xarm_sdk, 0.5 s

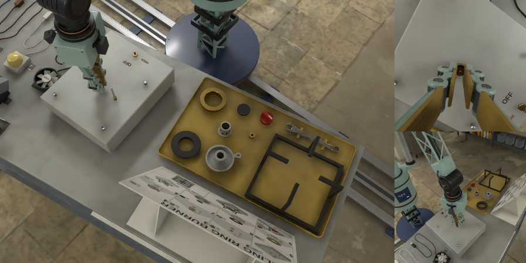R 737 118 902, 0 0 -100, -88 -48 0, 12. Camera 1026 701 1833, -34 -26 -90, -64 77 2
arm.set_servo_cartesian([737.2, 118.2, 901.6, 179.8, -0.1, -61.3])
arm.set_gripper_position(58)

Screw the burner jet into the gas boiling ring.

arm.set_servo_cartesian([737.1, 118.3, 900.7, 179.9, -0.2, -107.8])
arm.set_gripper_position(41)
